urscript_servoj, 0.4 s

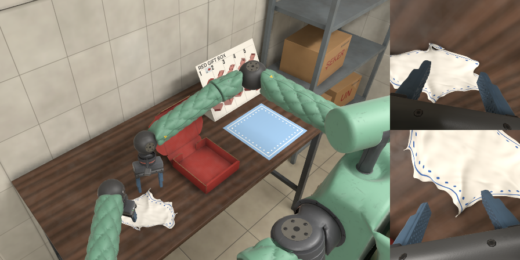R joints 97 2 -106 85 -69 68 -80, 695 282 81, -17 14 -98, 39 92 6, 77. L joints 75 79 -80 119 87 -74 -19, 651 439 82, 14 -18 -97, 85 52 3, 70. Torso joints 608. Base. Camera -81 777 1214, 53 -51 -68, -70 -72 0
servoj([1.7011, 0.0320, -1.8571, 1.4848, -1.2118, 1.1921, -1.3982]) # right
rq_move(77) # right
servoj([1.3012, 1.3720, -1.4021, 2.0785, 1.5157, -1.2858, -0.3313]) # left
rq_move(92) # left
set_torso([0.608])
set_base([0.000, 0.000, 0.0000])

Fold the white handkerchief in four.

servoj([1.6505, -0.0152, -1.8637, 1.3866, -1.1767, 1.2004, -1.3544]) # right
rq_move(101) # right
servoj([1.2743, 1.3664, -1.4404, 2.1104, 1.4709, -1.1911, -0.2083]) # left
rq_move(122) # left
set_torso([0.611])
